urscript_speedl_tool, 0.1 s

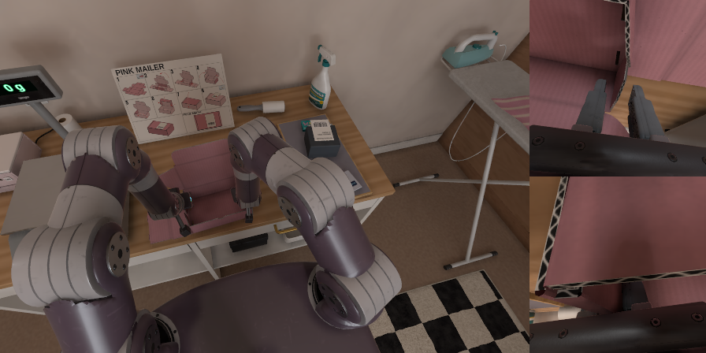R -72 830 484, -13 80 59, -95 6 -29, 15. L -275 784 404, -9 86 50, -96 5 -26, 30. Base. Camera 1678, 0 84 54, 100 -1 0

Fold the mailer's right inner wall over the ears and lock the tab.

speedl(in_tool([0.000, 0.000, 0.000, 0.00, 0.00, 0.00]), a=5) # right
rq_move(223) # right
speedl(in_tool([-0.007, 0.045, -0.089, -0.09, 0.60, -0.05]), a=5) # left
rq_move(175) # left
set_base([0.000, 0.000, 0.00])
